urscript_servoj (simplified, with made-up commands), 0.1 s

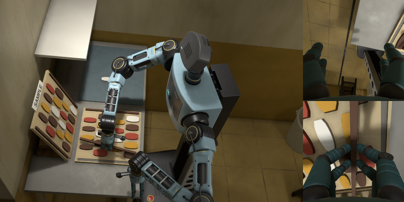R joints 59 14 -91 85 60 -80 7, 412 1 55, -1 0 -100, 40 91 -1, 7, tips 19 -11 131, 19 12 131, -19 12 131, -19 -12 131. L joints 36 80 -55 137 -110 83 -35, 322 272 171, 0 0 -100, 0 -100 0, 112, tips 19 66 131, 19 -66 131, -19 -66 131, -19 66 131. Torso joints 799. Base. Camera 524 830 1628, -20 -55 -81, -97 20 11
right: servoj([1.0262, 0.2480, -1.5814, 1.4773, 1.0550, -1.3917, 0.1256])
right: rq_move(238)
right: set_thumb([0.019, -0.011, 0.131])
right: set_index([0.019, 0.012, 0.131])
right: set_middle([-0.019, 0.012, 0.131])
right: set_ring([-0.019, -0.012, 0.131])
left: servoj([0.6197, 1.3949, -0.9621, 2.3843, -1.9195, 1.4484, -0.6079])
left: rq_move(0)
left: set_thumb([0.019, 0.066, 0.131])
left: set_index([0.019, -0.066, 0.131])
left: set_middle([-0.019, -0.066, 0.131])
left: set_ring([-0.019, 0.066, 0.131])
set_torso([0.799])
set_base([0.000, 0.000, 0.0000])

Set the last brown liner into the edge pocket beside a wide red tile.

right: servoj([1.0350, 0.0309, -1.5892, 1.2344, 1.0685, -1.3693, -0.0477])
right: rq_move(255)
right: set_thumb([0.019, -0.004, 0.129])
right: set_index([0.019, 0.001, 0.127])
right: set_middle([-0.019, 0.002, 0.127])
right: set_ring([-0.019, -0.003, 0.128])
left: servoj([0.6193, 1.3959, -0.9619, 2.3849, -1.9188, 1.4465, -0.6079])
set_base([0.000, 0.000, -0.0001])
